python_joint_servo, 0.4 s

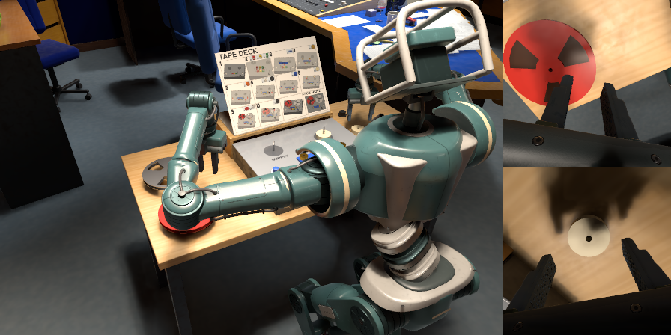R joints 91 45 -94 72 -88 88 51, 558 -318 66, -1 0 -100, -41 -91 0, 74. L joints 83 84 -63 115 -81 108 -8, 351 399 178, 0 0 -100, -65 -76 0, 32. Torso joints 269. Base. Camera -533 657 838, 74 -33 -59, -42 -91 -2
right.servo_j([1.591, 0.789, -1.639, 1.258, -1.539, 1.529, 0.894])
right.gripper.move(0.074)
left.servo_j([1.455, 1.469, -1.100, 2.015, -1.422, 1.890, -0.135])
left.gripper.move(0.032)
torso.move(0.269)
base.move(0.000, 0.000, 0.000)

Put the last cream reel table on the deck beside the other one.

right.servo_j([1.579, 0.792, -1.642, 1.256, -1.547, 1.515, 0.888])
left.servo_j([1.454, 1.469, -1.099, 2.014, -1.422, 1.891, -0.135])
